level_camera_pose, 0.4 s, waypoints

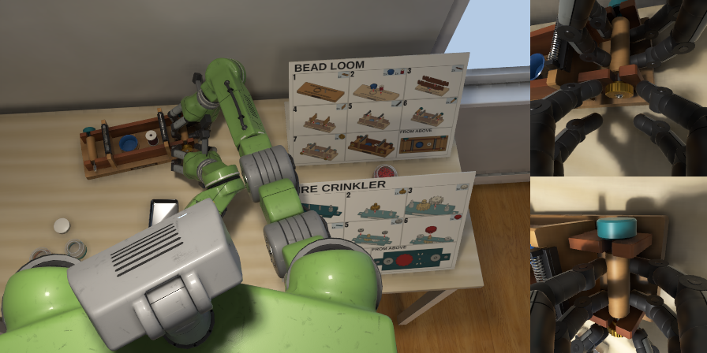R -213 1422 699, -49 87 -11, 84 50 21, 15, tips 18 -16 145, 18 16 146, -18 15 145, -18 -16 145. L -196 1420 629, -42 70 58, 91 36 22, 30, tips 19 23 146, 18 -23 147, -18 -23 146, -18 23 146. Base. Camera 1469, 0 93 37, 100 0 0
R447855425451587489584550521015t500500500i500500500m500500500r500500500 L451855407458570558591536522030t500500500i500500500m500500500r500500500 B500500500

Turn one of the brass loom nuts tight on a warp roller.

R447856425451587489584550520000t500520491i500472486m501472486r501529485 L450859407477575562597510523031r500501500
